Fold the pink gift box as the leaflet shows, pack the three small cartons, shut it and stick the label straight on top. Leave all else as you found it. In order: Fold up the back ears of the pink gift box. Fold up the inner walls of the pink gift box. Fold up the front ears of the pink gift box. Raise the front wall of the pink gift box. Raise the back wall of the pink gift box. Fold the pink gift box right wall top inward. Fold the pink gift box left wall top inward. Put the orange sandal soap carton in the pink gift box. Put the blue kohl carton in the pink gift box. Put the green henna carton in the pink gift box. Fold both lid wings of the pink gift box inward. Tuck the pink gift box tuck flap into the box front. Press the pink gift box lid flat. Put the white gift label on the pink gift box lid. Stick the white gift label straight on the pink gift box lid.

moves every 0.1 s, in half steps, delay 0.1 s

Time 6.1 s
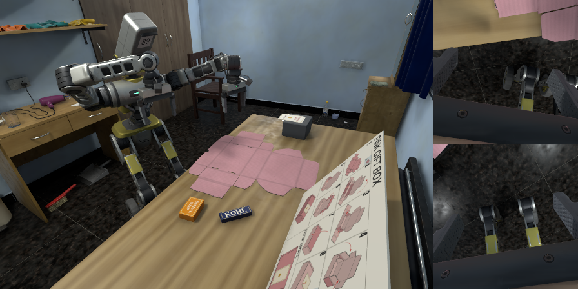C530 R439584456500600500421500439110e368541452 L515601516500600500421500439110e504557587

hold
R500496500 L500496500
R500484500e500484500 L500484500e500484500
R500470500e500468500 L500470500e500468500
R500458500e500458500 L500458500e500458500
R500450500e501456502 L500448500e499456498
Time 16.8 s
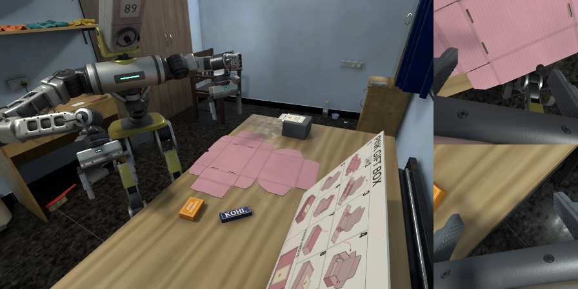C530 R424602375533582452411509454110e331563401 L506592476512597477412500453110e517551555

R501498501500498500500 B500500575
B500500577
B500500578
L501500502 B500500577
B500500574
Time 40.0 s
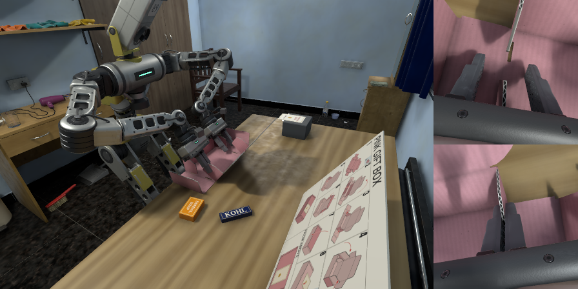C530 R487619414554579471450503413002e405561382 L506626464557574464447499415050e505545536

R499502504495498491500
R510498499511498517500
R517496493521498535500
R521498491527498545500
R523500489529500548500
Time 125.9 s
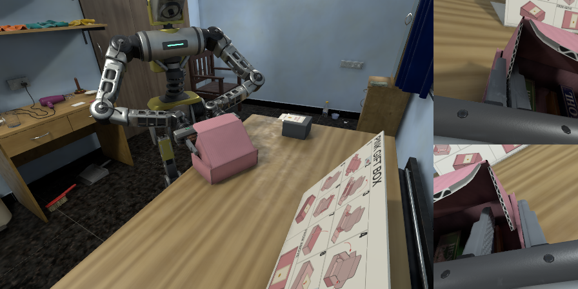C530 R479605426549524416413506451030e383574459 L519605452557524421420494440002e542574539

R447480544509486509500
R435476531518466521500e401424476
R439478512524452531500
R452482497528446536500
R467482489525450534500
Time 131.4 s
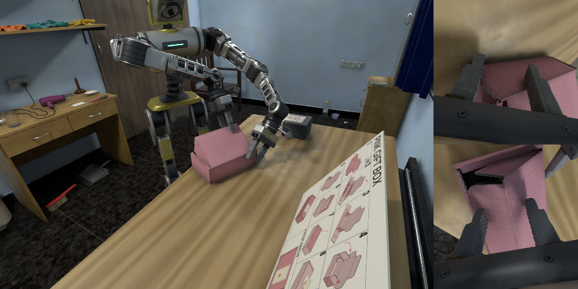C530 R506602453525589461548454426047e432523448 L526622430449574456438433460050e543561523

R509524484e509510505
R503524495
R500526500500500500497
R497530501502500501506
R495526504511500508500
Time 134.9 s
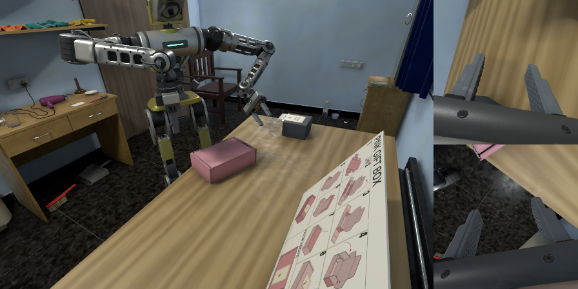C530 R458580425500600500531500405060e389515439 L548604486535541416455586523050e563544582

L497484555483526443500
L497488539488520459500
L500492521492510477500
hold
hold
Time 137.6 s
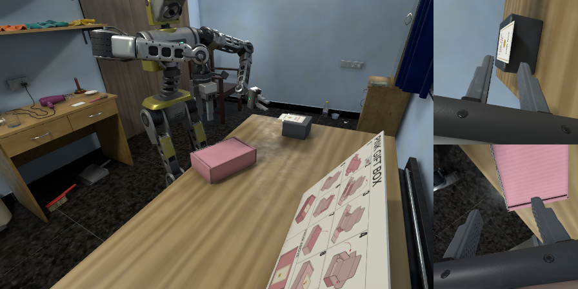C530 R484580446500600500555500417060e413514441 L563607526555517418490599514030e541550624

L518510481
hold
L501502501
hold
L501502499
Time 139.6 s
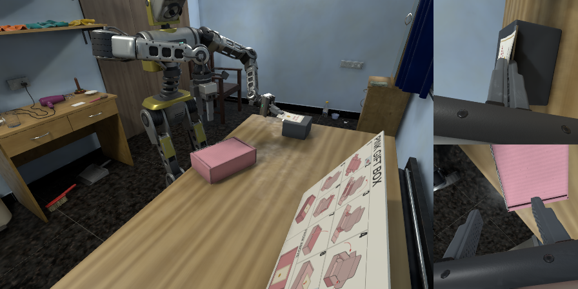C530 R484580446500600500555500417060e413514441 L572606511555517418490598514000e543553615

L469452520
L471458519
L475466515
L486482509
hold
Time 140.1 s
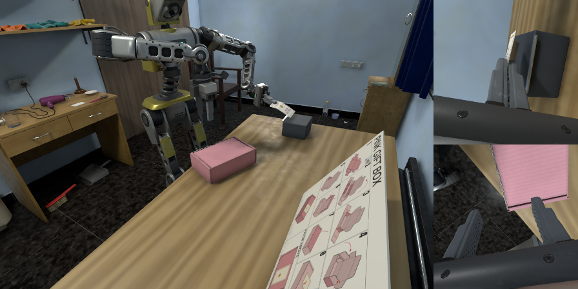C530 R484580446500600500555500417060e413514441 L565596516555518418490598515000e543548621

hold
L500500500
hold
R506506494500500500460 L487500490500502500500
R515516481500500500460 L464502474500504500500
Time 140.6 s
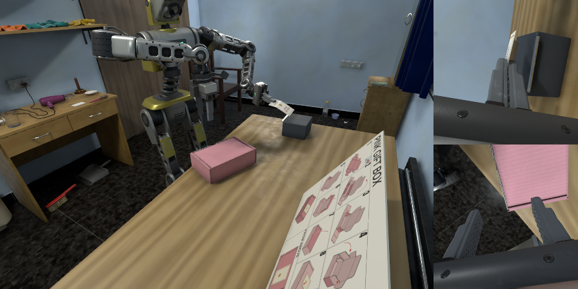C530 R484580446500600500555500417060e413514441 L565595516555517418490598514000e543547622

R529528467500500500460 L439504454500506500500
R543538453500500500479 L420504436500508500500e505540446
R552546447 L411506428500510500500e503544433
R550550446 L411504422500510500500e497550425
R542544454 L411506422500510500500e492552422
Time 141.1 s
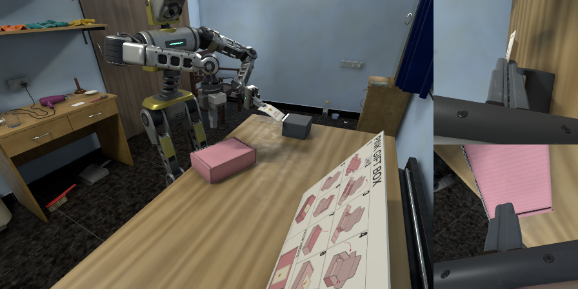C530 R493588436499600500555501417000e423519443 L548596503549517415491599515000e544556611

R531534468 L413504421500510500500e485550418
R518522481 L414504419500510500500e479546415
L415504418500510500500e473540413
L415506418500510500500e469536411
L415506418500510500500e463530411
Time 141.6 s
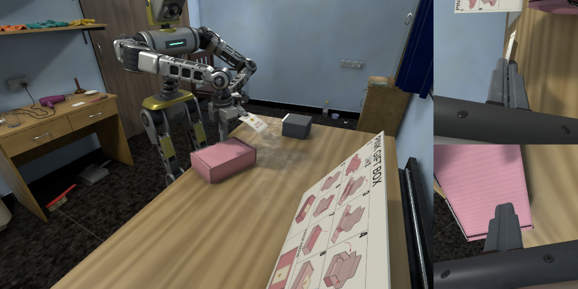C530 R500596429500600500555500417000e432526447 L524598480542517411493599516000e539569588

L417508416500510500500e458526414
L418508415500512500500e455520417
L418510415501514501500e452514420
L420510416501516501500e451506424
L428518428500520500500e457502438
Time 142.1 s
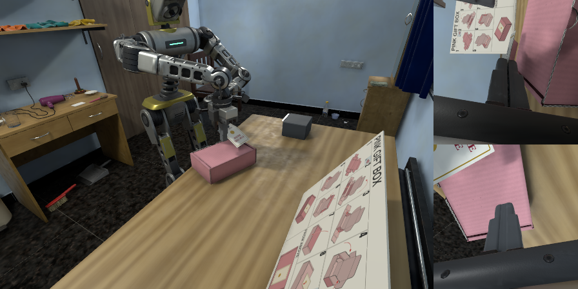C530 R500596429500600500555500417000e432526446 L502600457532517407494598516000e527576564

L447536446500524500500
L470544468500520500500
L490540487
L499528499
L499514501
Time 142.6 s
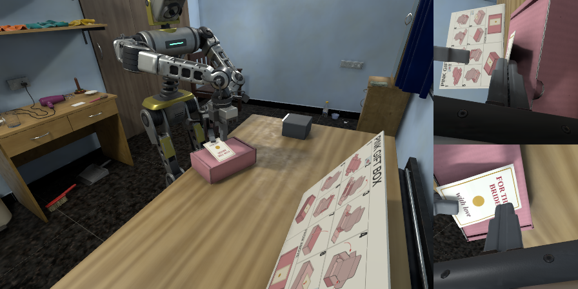C530 R500596429500600500555500417000e432525446 L489608444517517403497599517000e519577554

hold
hold
hold
hold
R501526499 L504500499500498500500
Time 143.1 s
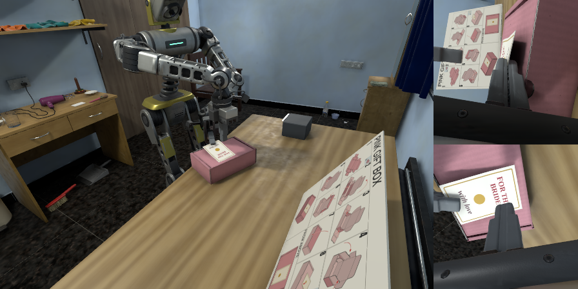C530 R500596429500600500555500417000e432525446 L489610444517517403497599517000e518578555

R501552499500498500500 L506500497500496500500
R501566499
R503564497
R503550500
R500530500
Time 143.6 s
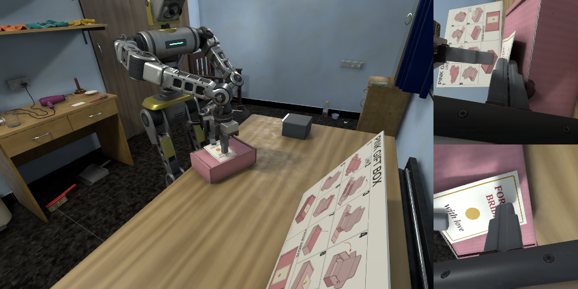C530 R500611428499600500556500417000e435534449 L490610444519517403497599517000e517578554

R500518500
R500514500 L500498500500500500514
R500512500 L500496500
L500496503
L496494516
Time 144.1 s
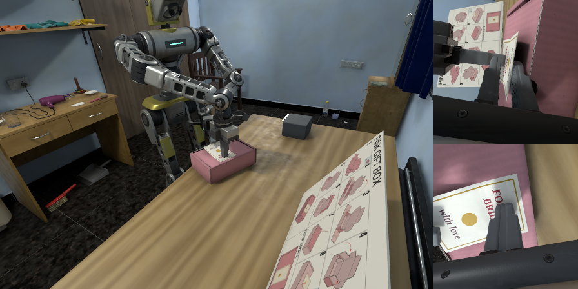C530 R500613428500600500556500417000e435536449 L490609444519517403497599517014e518578554

R500506500 L493492533
R497494503e499490496 L491488555
R493482510e487476490 L488484572
R479482530 L487470571
R468492547 L490458557e529492531
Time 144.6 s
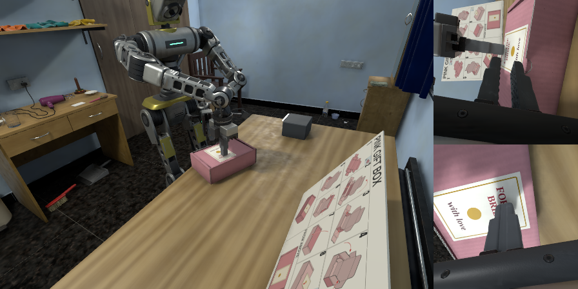C530 R499611430500600500556500417000e434534448 L487606457519518403497598517014e522579562

R475510534 L492462540
R492522514 L495472526500500500526
R499520504 L497486514
R500514500
R500510500 L500500500
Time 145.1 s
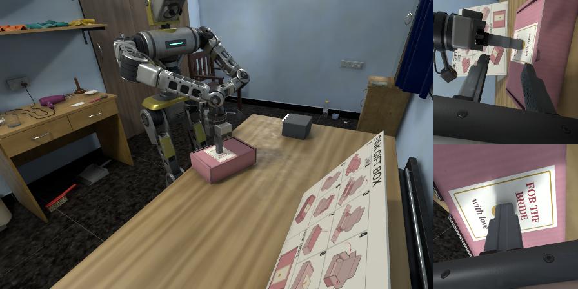C530 R495614436500600500556500417000e428533445 L486598466519518403497598517040e527577568

R499508501
R497494503
R493482510
R481482531
R468494547
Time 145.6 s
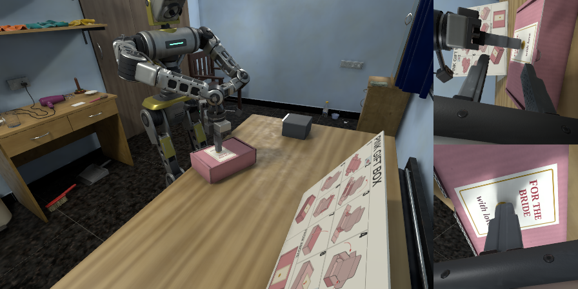C530 R493611439500600500556500417000e426531444 L486598466519517403497598517040e527577568

R475510534e482492493
R490520513
R497520503
R500514500
R500510500
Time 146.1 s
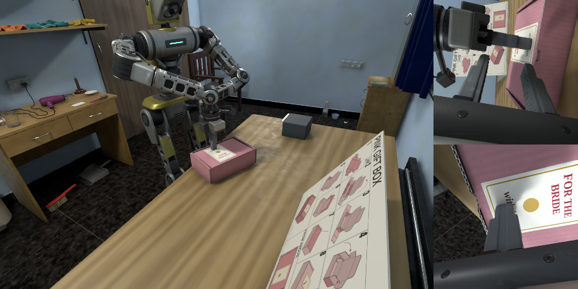C530 R489614444500600500556500417000e423531443 L486598466519517403497598517040e527577568

R500506500
R499486499
R494460494500500500540
R477432475
R457420455
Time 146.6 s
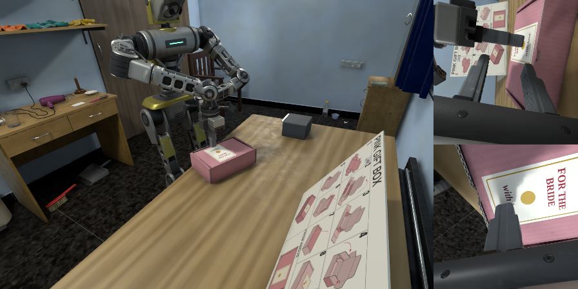C530 R487606442500600499556500417000e419527442 L486598466519517403497598517040e527577568

R444420443e435456487 Le500502500
R441426443e436460491
R451440453e449472495
R467458465e466484498
R484478482e484492499
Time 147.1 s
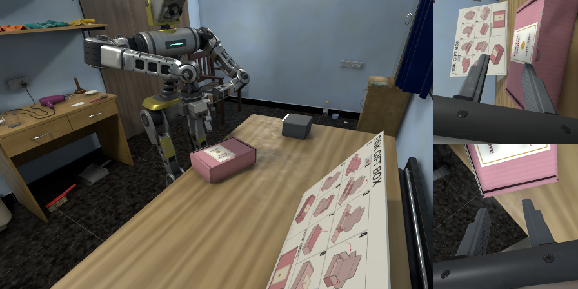C530 R475589429500600500556499417040e406519439 L486598466519517403497598517040e527578568

Re497498500
hold
R500500500
hold
hold
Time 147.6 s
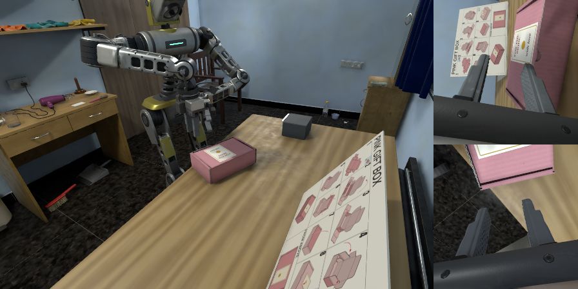C530 R473587428500600500556500417040e404518439 L486598466519517403497598517040e527578568

hold
hold
hold
hold
hold
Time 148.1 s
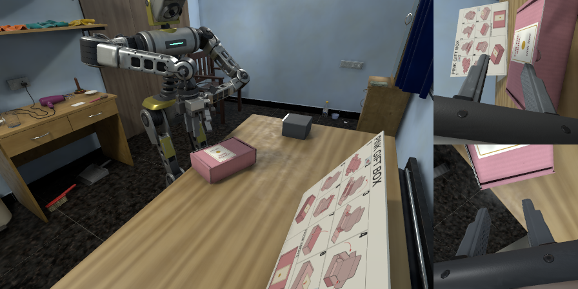C530 R473588428500600500556500417040e404518439 L486598466519517403497598517040e527578568

hold
hold
hold
hold
hold
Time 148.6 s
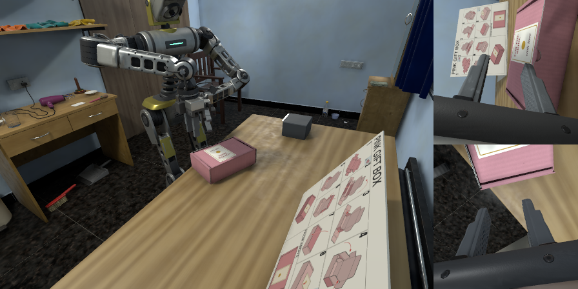C530 R473588428500600500556500417040e404518439 L486598466519517403497598517040e527578568

done
